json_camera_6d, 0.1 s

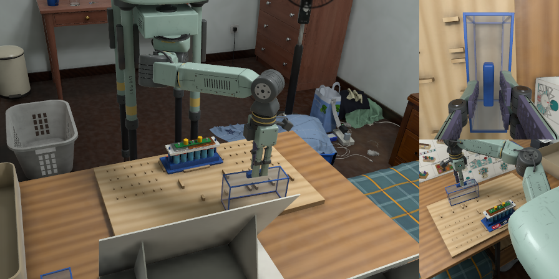R 133 76 1192, -5 85 52, 29 51 -81, 26. Base. Camera 833, 4 -85 -53
{"arm": {"position": [0.133, 0.076, 1.192], "rotation": [0.955, -0.116, 0.273, 0.294, 0.513, -0.807], "gripper": 0.026}, "base": [0.000, 0.000, 0.000]}

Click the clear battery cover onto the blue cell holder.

{"arm": {"position": [0.132, 0.087, 1.198], "rotation": [0.955, -0.116, 0.273, 0.293, 0.513, -0.807], "gripper": 0.026}, "base": [0.000, 0.000, 0.000]}
